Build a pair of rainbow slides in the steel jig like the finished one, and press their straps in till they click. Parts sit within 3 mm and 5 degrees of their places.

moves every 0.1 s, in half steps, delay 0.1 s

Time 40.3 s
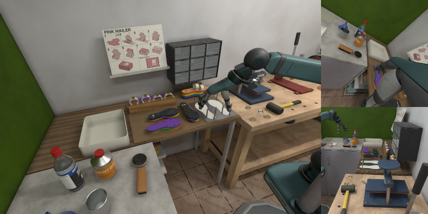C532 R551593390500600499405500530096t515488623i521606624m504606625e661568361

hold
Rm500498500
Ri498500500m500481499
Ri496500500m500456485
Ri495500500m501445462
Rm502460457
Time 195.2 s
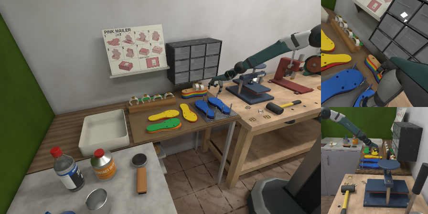C532 R589630503482598501439488579048t515504625i515590625m507543574e673534431

hold
hold
hold
B506500500
B515500500
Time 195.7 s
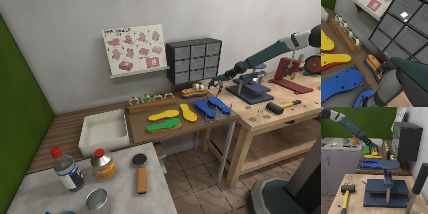C532 R589630503482598501439488578048t515504625i515590625m507543574e672534431

B527500500
R496502498 B537500500
B547500500
B554500500
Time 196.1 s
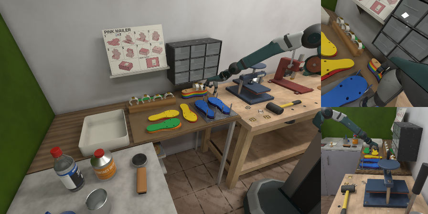C532 R575630499482598501439488578048t515504625i515590625m507543574e658534428

B560500500
B565500500
B567500500
B568500499
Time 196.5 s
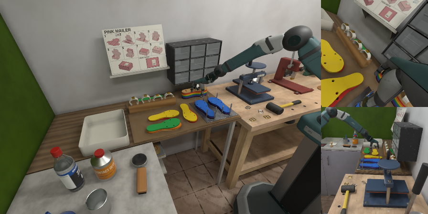C532 R548630493482598501439488578048t515504625i515590625m507543574e632534421

B567500499
B564500499
B559500500
B553500500
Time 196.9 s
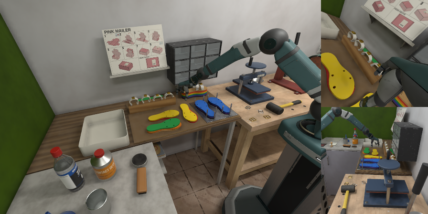C532 R522630487483598501439488579048t515504625i515590625m507543574e605534415

B545500500
B535500500
B525500500
B514500500
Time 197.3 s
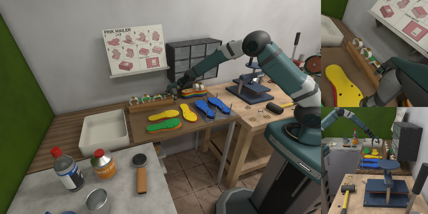C532 R506630483483598501439488578048t515504625i515590625m507543574e590534412

B507500498
B510500492
B521500484
B533499476
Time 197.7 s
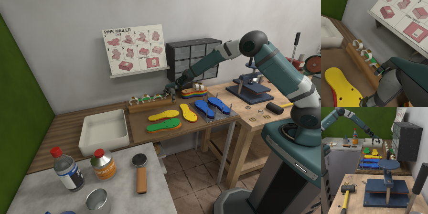C532 R504630485482598502441488580048t515504625i515590625m507543574e585534412

R494504499 B544499468
B553498462
B560498458
B564497455
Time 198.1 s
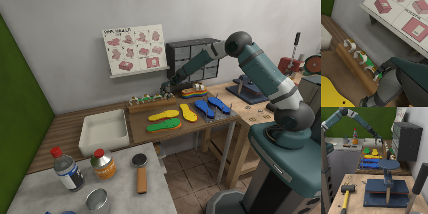C532 R496630497483598504450488586048t515504625i515590625m507543574e569534414

R499500501 B566497454
B565497454
B562498458
R500500500 B556498461
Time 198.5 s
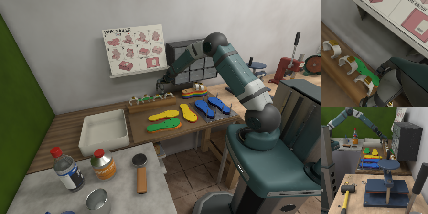C532 R487630512484598506462488592048t515504625i515590625m507543574e548534420

B549498465
B540499471
B529499481
B516500489
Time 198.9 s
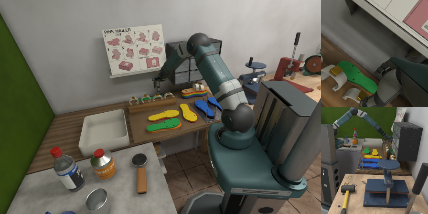C532 R482630522484598507470488595048t515504625i515590625m507543574e535534426

R502498497
hold
hold
hold
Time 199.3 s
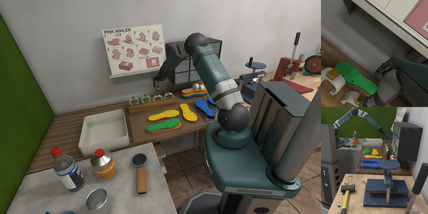C532 R482630523484598507471488595048t515504625i515590625m507543574e535534426

hold
hold
R489506522496500500500
R476516547492502498500
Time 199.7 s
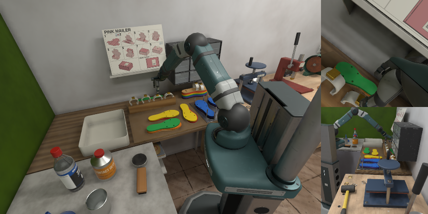C532 R481630524484599506471489595048t515504625i515590625m507543574e534536427

R468534560492502498500
R467546562492502498500
R469558556490500497500
R471566548490500497500
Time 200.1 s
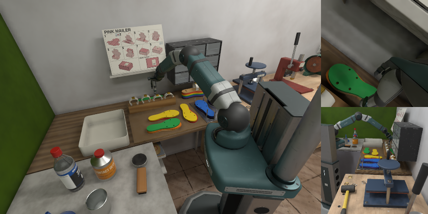C532 R475640537487599499472497596048t515504625i515590625m507543574e529554438

R481570528
R491568511
R499562502
R500556500500500500500
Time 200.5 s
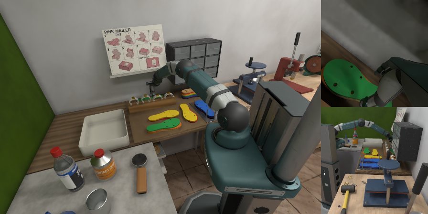C532 R472654540488599497472500596048t515504625i515590625m507543574e526568443

R500540500
R500522500
R501508498
hold
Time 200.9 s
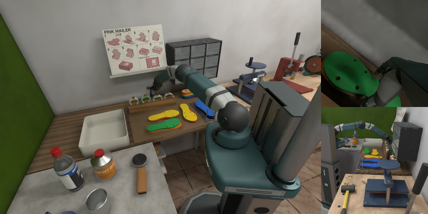C532 R472660540488599496472500596048t515504625i515590625m507543574e526572443

hold
Rt500505500i500494500
Rt500511500i500488500
Rt500511500
Rt500501500i500499500
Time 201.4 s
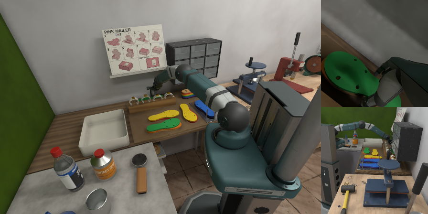C532 R472660540488599496472500596037t515511625i515582625m507543574e526572443

Rt501504500i501495500m500500498
Rt501508499i501491499m500500497
Rt501510499i501490499m500500497
R500496500t500511499i501489499m500500497
R500494500t500511499m500500497
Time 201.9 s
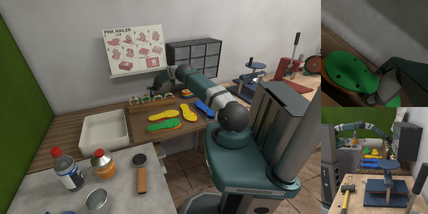C532 R472660540488599496472500596033t516513624i515579625m507544571e526571443

Rt500511499i501489499m500500497
R500498500m500500497
hold
Rm500500497
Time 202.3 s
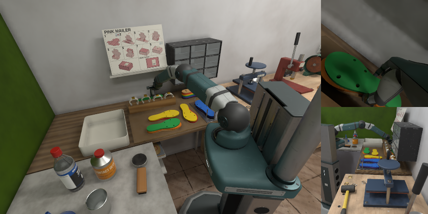C532 R472660540488599496472500596031t515514624i516577625m507544567e526571443

R500496500
R500480500
R500460500m500501498
R501444498
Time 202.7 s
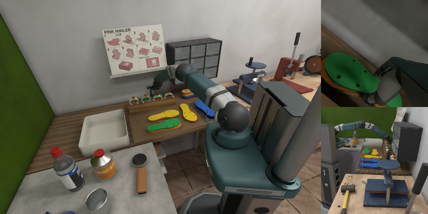C532 R472657540488599496472500596030t515515624i516577625m507544565e526569443

R501434494498506503500
R509428473488522512500t501512498i501489498
R517424452476540520500
R526424434467554524500
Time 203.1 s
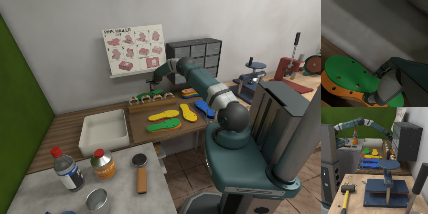C532 R473643536481598492482504598029t515516624i516576625m507545563e528554438

R530430424462560524500
R530440420459564522500
R529450417456566518500
R531458414457568514500
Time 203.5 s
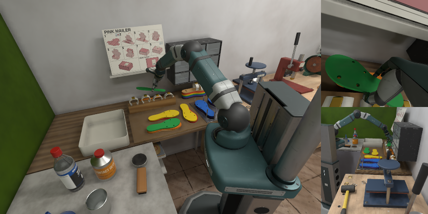C532 R478628520458589481523531592028t516517624i516576625m507545563e533537428

R531464411457568509500
R529474405457568502500
R528482404457570497500
R526490403459570491500
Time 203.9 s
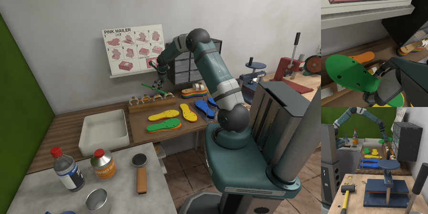C532 R484621501443580481559556557028t516517624i516575625m507545563e536527418

R525496401460568485500
R521504400460566478500
R518510401461564472500
R515520402462562463500
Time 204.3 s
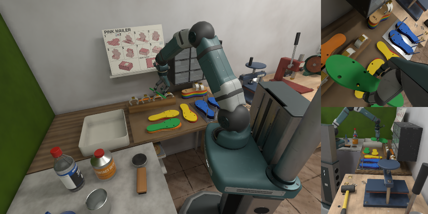C532 R489621480444582487582557504027t516518624i516575625m507545563e536523413

R512526402466560456500
R509532405470556449500
R508536409473550444500
R504532428482536449500
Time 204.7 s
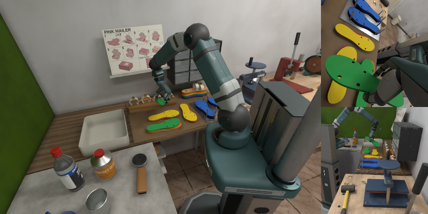C532 R493627460468594487587524457027t516518624i516575625m507545563e528527413

R503526448489524461500
R503514472495512478500
hold
R502502501498500499500
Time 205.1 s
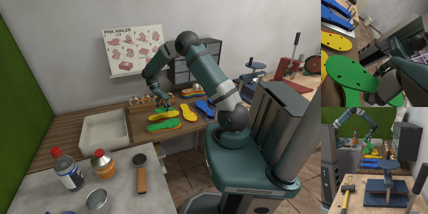C532 R494631450488598484582501443027t516518624i516575625m507545563e523531415

hold
R500502500
R498512492501502498500
R496524484505504496500
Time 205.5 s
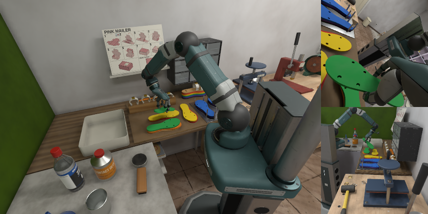C532 R494632450489598484582500443027t516518624i516575625m507545563e523531415

R495538478508504495500
R494546475508504495500
R499550483
R500552493
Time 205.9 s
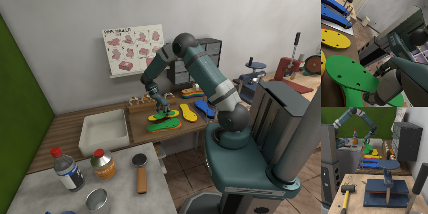C532 R493640446492599489580500440027t516518624i516575625m507545563e519533415

R498548496501500498500
R494544494
R494550491503500499500
R497554493
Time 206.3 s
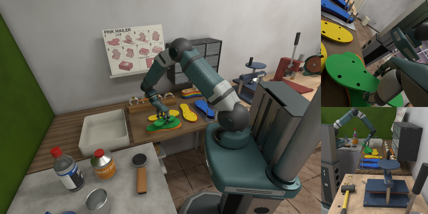C532 R492651444493599489580499440027t516518624i516575625m507545563e515539417

R499540497
R500520500t501507499i500493499
Rt500502500i500497500
Rt500499500i500501500
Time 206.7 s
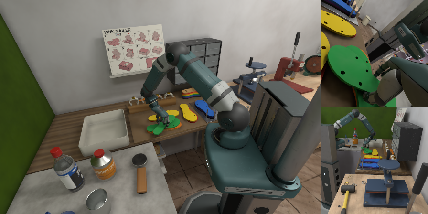C532 R492657444493599490580500440027t516518624i516575625m507545563e514541419

Rt500497500i500503500
Rt500495500i500505500
Rt500487500i500511500m500499505
Rt500485500i500510500m500500506
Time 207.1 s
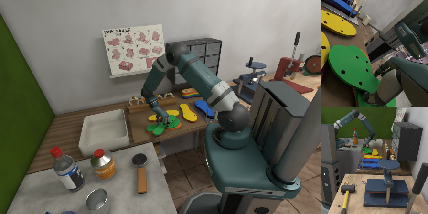C532 R492657444492599490580500440031t515516624i515581625m507545563e514541418

Rt500486500i500505500m500500506
Rt501490500m500500506
Rt501493500
Rm500500503
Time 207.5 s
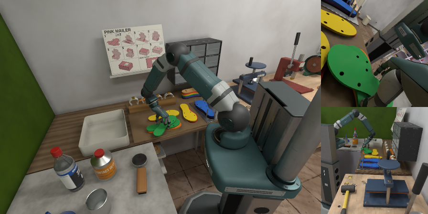C532 R492658444492599490580500440049t515502624i515588625m507544572e514541418

Rt501498500
Rt501501501
Rt501503501
Rt501504501m500500501
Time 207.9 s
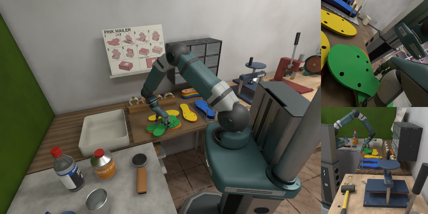C532 R492658444492599490580500440051t515500624i515588625m507544574e514541419

Rt500505500
Rt500505500
R498498499t501497500i500508500
R501482498t501487499i500516499
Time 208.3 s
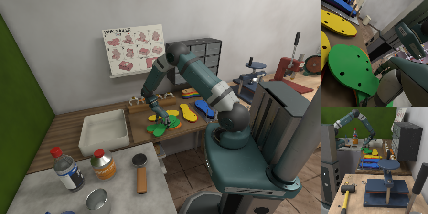C532 R492658444492599490580500440051t515501624i515590625m507544574e514541418

R501464498499498502500t501485498
R505454503498482520500t500492499
R511456509497462540500t499499500
R516466512498448550500
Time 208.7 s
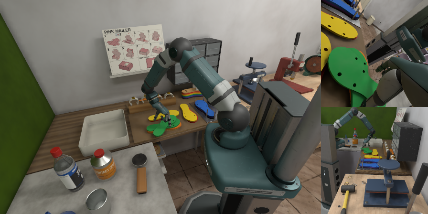C532 R493649445480597487587512452071t515488623i515604624m507544574e520533415

R515476514500442549500
R512482514504438547500
R512486514509434543500
R511488513513432541500
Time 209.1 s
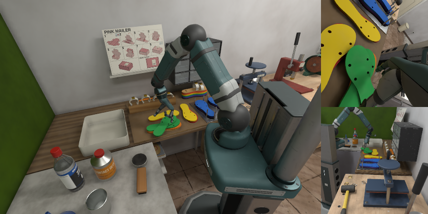C532 R495645447456586474590544494070t515489623i515604624m507544574e531523409

R509488512518430536500
R506490513521430531500
R506492513524430526500
R506494513527428521500
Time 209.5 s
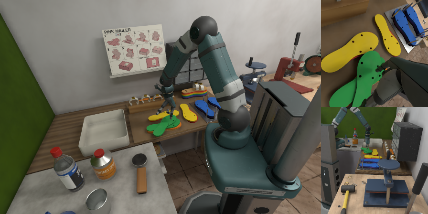C532 R497642450453580462567560544070t515489623i515604624m507544574e538518405

R507494511529428518500
R505494510532428513500
R505496510533428508500
R505496510536430503500
